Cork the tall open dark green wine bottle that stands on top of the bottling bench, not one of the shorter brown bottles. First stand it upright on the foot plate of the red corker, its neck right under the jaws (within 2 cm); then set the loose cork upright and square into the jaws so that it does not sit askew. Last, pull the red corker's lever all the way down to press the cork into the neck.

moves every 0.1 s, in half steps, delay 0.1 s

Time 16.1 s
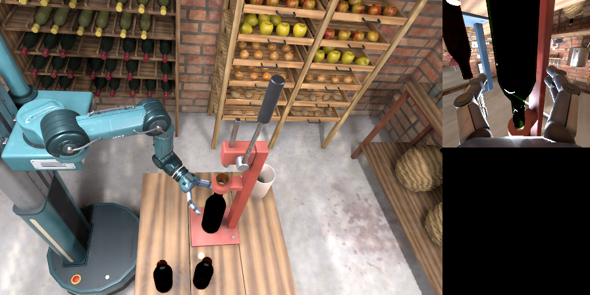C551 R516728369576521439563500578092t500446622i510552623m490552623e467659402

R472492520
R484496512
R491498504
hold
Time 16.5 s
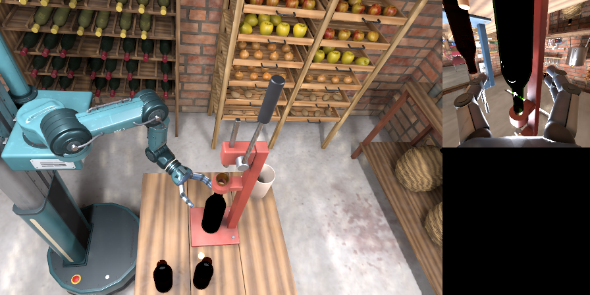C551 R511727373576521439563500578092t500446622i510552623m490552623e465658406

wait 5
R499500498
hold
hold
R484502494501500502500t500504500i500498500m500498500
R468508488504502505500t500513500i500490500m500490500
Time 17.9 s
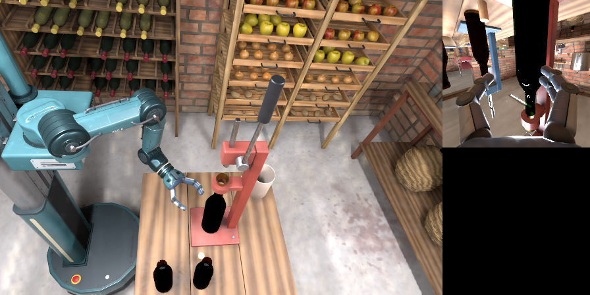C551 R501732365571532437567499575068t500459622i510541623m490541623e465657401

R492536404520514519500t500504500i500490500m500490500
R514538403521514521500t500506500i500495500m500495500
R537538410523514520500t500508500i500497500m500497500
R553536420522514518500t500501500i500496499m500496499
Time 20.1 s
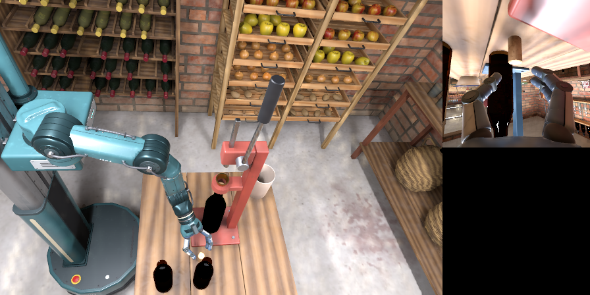C551 R516758331544567440581500559046t500469623i510530623m490530623e473665366

R500538496
R497528499
R498514501
R498502501
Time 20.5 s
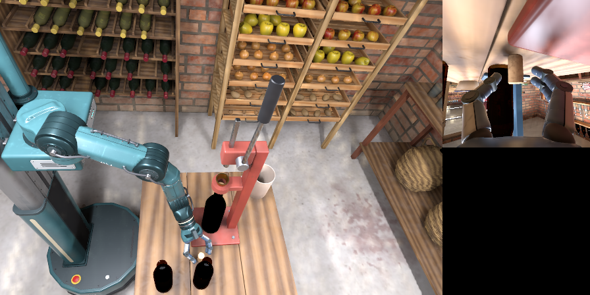C551 R516765331544567440581501559046t500469623i510530623m490530623e472672366

hold
hold
Rt500505499i500496500m500496500
Ri500495500m500495500
Rt500505499
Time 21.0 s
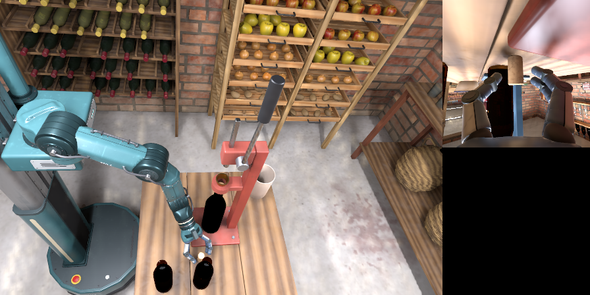C551 R516765331544567440581500559043t500471622i510528623m490528623e472672366

Rt500505500i500495500m500495500
Ri500495500m500495500
Rt500504500
Rt500504500i500496500m500496500
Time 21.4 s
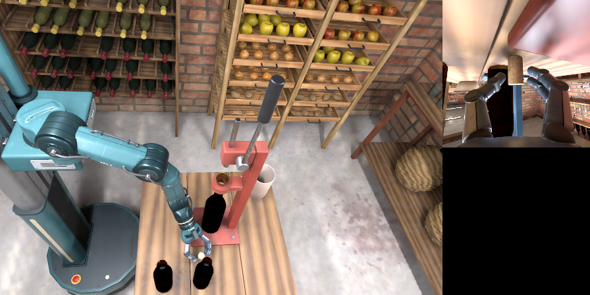C551 R516765331544567440581500559031t500477622i510522623m490522623e472672366

Rt500504500i500496500m500496500
Rt500504500i500496500m500496500
Rt500504500i500496500m500496500
Rt500504500i500496500m500496500
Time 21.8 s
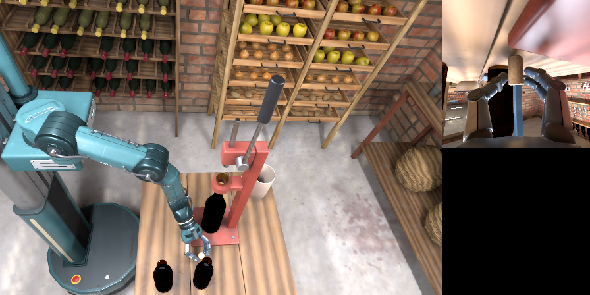C551 R516765331544567440581500559023t500481622i510519623m490518623e472672366

Rt500504500i500496500m500496500
Rt500499500i500495500m500496500
Rt500502500i500499500m500499500
Rt500506498i500497499m500497499
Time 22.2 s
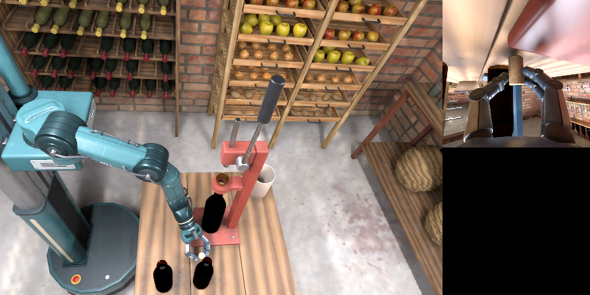C551 R516765331544567440581500559020t500482622i510515623m490515623e472672366

Rt500510496i500496498m500496498
R498496501t500510496i500494498m500494498
R497484504i500493498m500493498
R495470504
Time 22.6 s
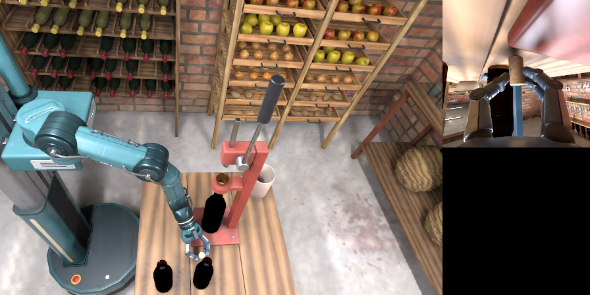C551 R516764331544567440581500559017t500484621i510516623m490516623e472672366

R495464503
R495468503
R497480504
hold
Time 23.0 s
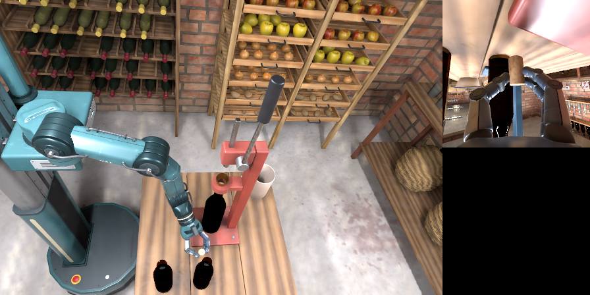C551 R516757332544567440580500559017t500484621i510516623m490516623e473664366

hold
hold
R494484501
R491466504
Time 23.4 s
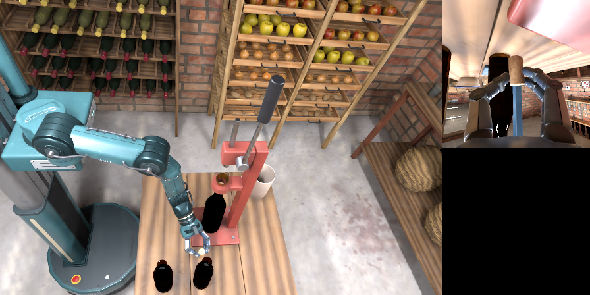C551 R516756332544567440581500559017t500484621i510516623m490516623e473663366

R485448509502496499500
R476432516502494499500
R470418521503492501500
R468410526501490502500
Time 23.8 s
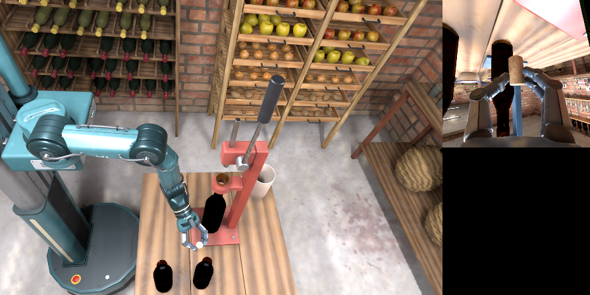C551 R511742335547568443578499563017t500484621i510516623m490516623e470647367

R469406532501490502500
R473406537503492501500
R477408540503492501500
R480408542501490502500
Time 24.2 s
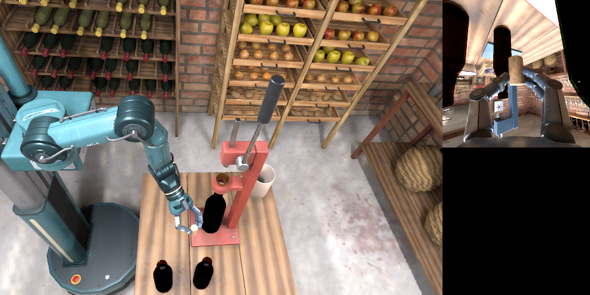C551 R506721343550569448573498569017t500484621i510516623m490516623e462626370

R484408545501490502500
R487408548503492501500
R493408550503492501500
R498408552503490501500
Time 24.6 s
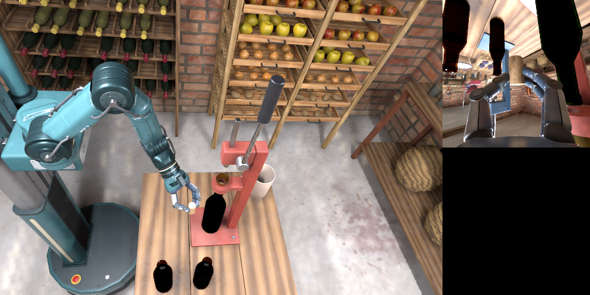C551 R503701353553570453568498574017t500484621i510516623m490516623e450608374

R505410553501490502500
R512410550500490500500
R522412547502490499500
R533416542503490501500
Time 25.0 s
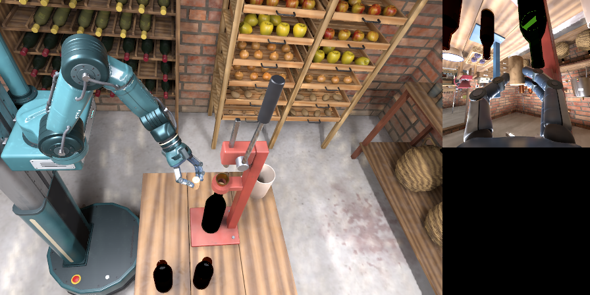C551 R506681364557571458562497579017t500484621i510516623m490516623e438597376

R549430524503490501500
R558450501501490502500
R555472485500494500500
R547490478499496498500
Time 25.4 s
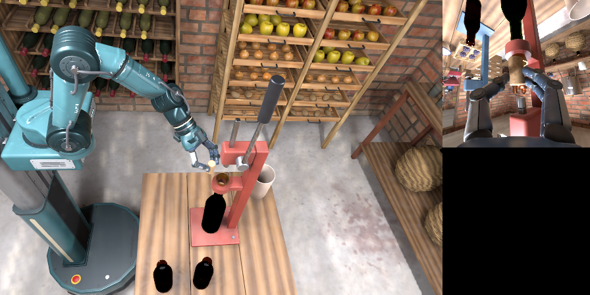C551 R518670366558572463557496582017t500484621i510516623m490516623e438596377

R536498479
R525500482
R511500490
Rt500508498i500493497m500492497
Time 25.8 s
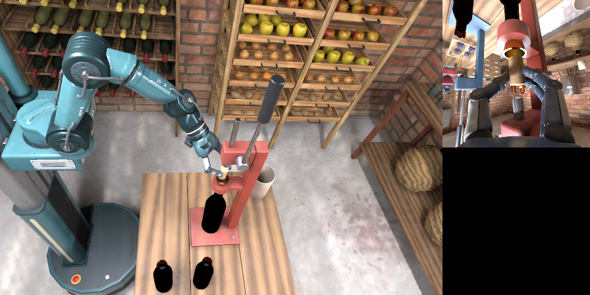C551 R524670363559572463556496583017t500484621i510516623m490516623e443598376

hold
hold
hold
hold
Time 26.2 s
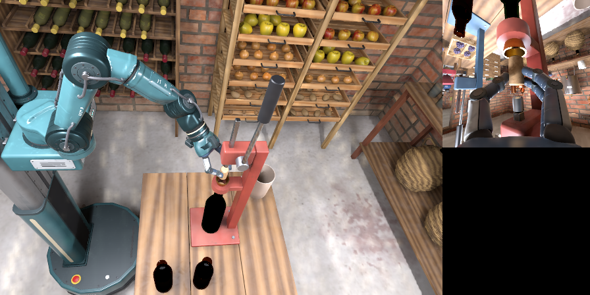C551 R524670363559572463556496583017t500484622i510515622m490515623e443598376

R496500497
hold
hold
hold
R498506501497500499500
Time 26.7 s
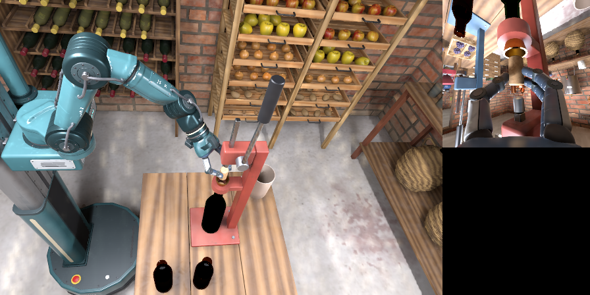C551 R524671362559572463556496583017t500484622i510515622m490515623e443598376

R498514501493500499500
R498518501
R498518501
R497516499
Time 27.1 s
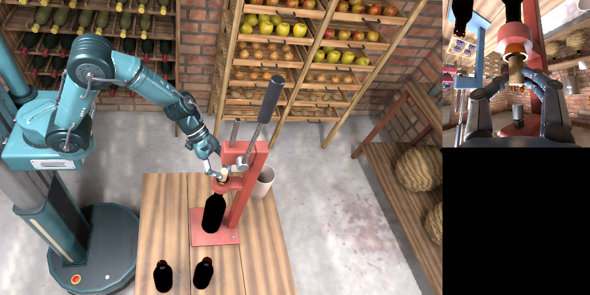C551 R524674363559570461556499583017t500484622i510515622m490515623e445599377

R497514499
R496508500
hold
hold
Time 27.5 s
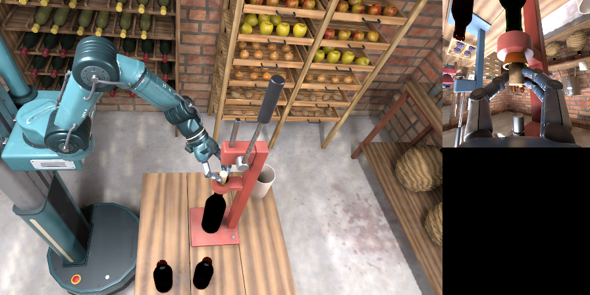C551 R524677363559570461556499583017t500484622i510515622m490515623e446600377

hold
Rt500505498i500497499m500497499
Rt500499500i500500501m500499500
Rt500498500i500502500m500502500
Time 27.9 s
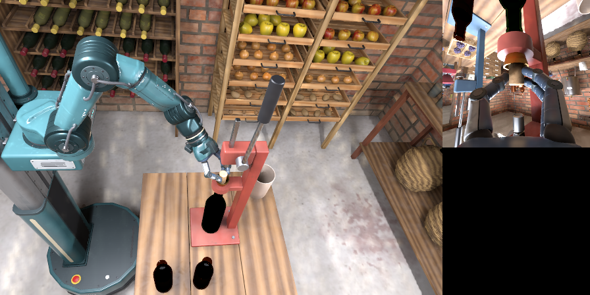C551 R524676363559570461556499583018t500483622i510515623m490515623e446600377

Rt500497500i500503500m500503500
Rt500497500i500504500m500504500
Rt500492500i500508500m500508500
Rt500490500i500511500m500511500
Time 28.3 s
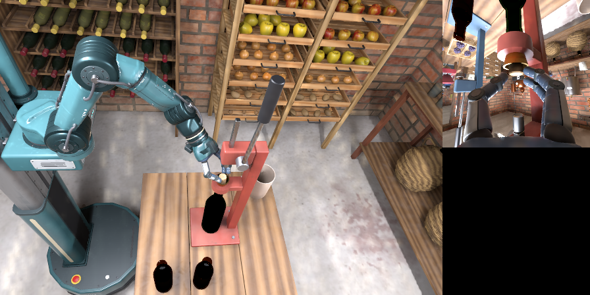C551 R524676363559570461556499583026t500479622i510519623m490519623e446600377

Rt500491500
hold
Ri500503500
hold
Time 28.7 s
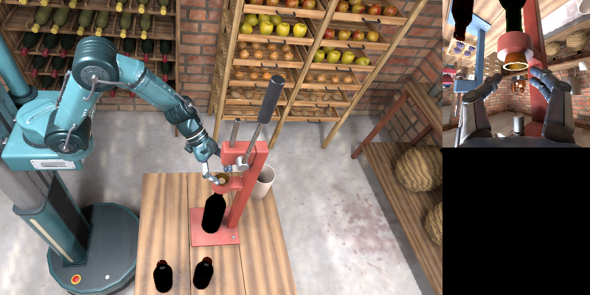C551 R524676363559570461556499583044t500470622i510528623m490528623e446600377

hold
R493498503
R484494508
R472488515
R462484522
R463484524
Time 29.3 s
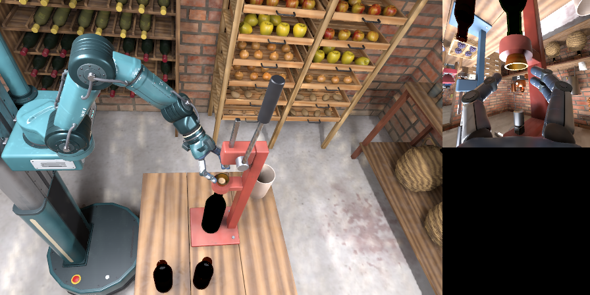C551 R520675365560570461556499583044t500470622i510529623m490529623e441598377

R469488519498500501500
R480494509
R493496503
hold
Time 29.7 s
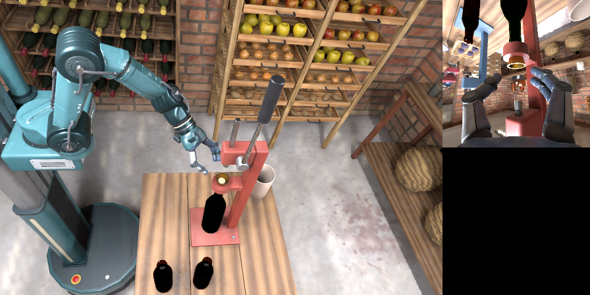C551 R515673369559570461556499583044t500470622i510529623m490529623e438596378

hold
hold
R496484502498502496500
R495466504494502492500
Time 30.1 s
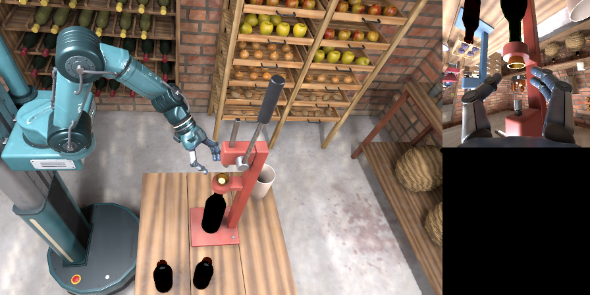C551 R515672369559570460556499583044t500470622i510529623m490529623e437596378

R496446506489504490500
R496428506484508485500
R499412507483510482500
R501402506481510478500
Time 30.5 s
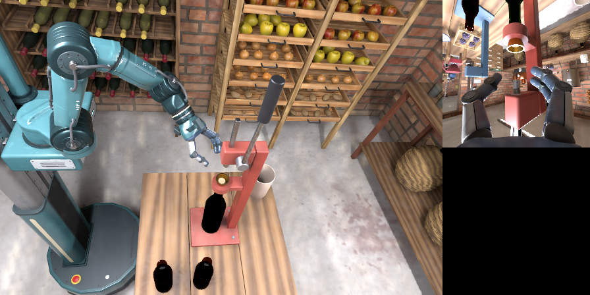C551 R514659370564560452559501580044t500470622i510529623m490529623e432594379

R503398505478510477500
R504398503478510477500
R507398497479510479500
R510398493478510477500
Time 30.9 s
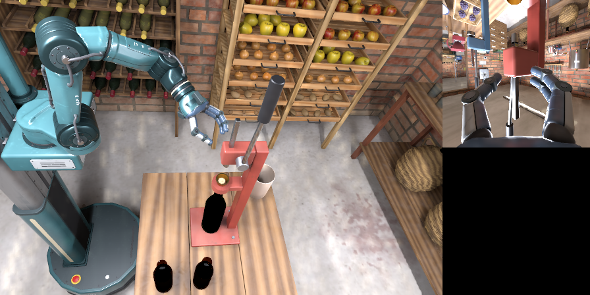C551 R515639371568543441565503576044t500470622i510529623m490529623e429593380

R513398490476510478500
R514398487476510478500
R515400480477512475500
R517400474477510475500
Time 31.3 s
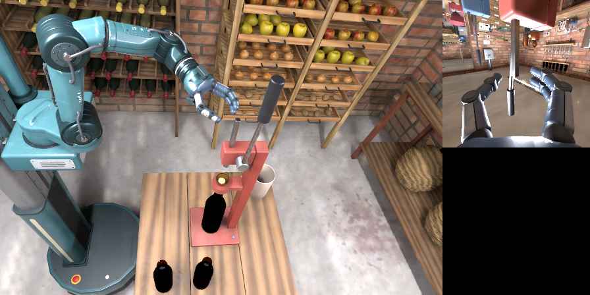C551 R519614369568519429571504570044t500470622i510529623m490529623e430593383

R520402468478510477500
R523406465476510478500
R526412457476510478500
R531418448479508479500
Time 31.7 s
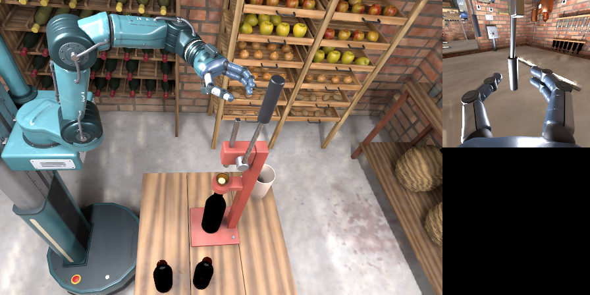C551 R524592362563497423577502563044t500470622i510529623m490529623e435594384

R539436437483506482500
R545454430487504486500
R542470434492502493500
R535480444494502496500
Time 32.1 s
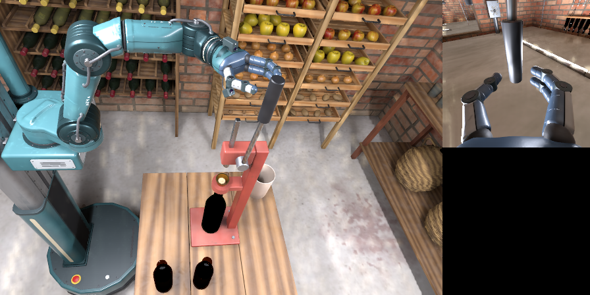C551 R533580349558481421581500559044t500470622i510529623m490529623e444597383

R525488459496500497500
R518492472
R506496484
R499498494
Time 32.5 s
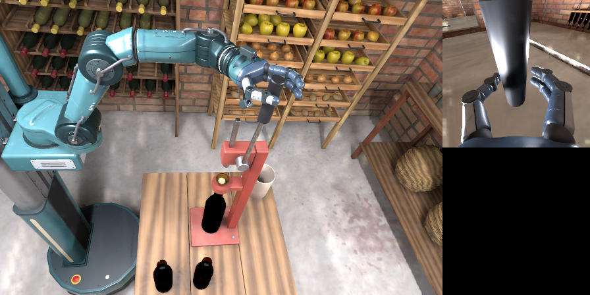C551 R539577341558479421581500559044t500470622i510529623m490529623e449599381

hold
hold
Rt500504500i500496500m500496500
Rt500512500i500488501m500488501
Rt500512499i500488500
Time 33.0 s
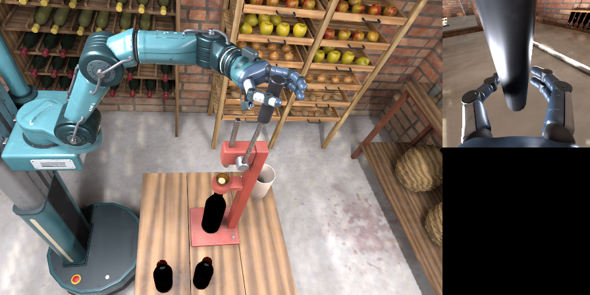C551 R539577341558479421581500559042t500471622i510527623m490527623e449599381

Rt500512500i500488500m500488500
Rt500506499i500496499m500496499
Rt500515494i500489496m500489496
Rt500503499i500497499m500496499
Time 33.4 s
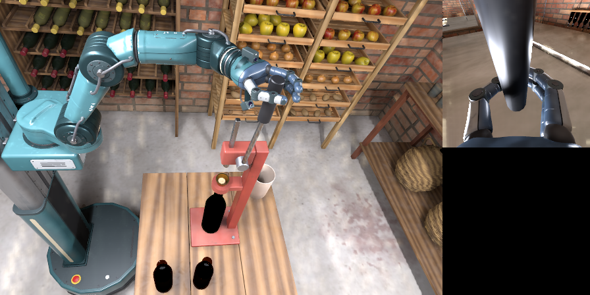C551 R539577341558479421581500559017t500484622i510516623m490516623e449599381

Rt500512495i500490497m500489497
Rt500495503i500502502m500502502
Rt500504499i500497499m500497499
R495500498t500493503i500505502m500505502
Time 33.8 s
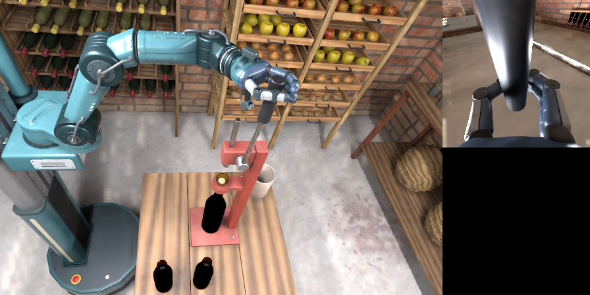C551 R539577341558479421581500559004t500491620i510510622m490509622e449599381

R488498497500502496500t500495502
R477498498500506491500
R465498496501510488500
R453500493504512485500
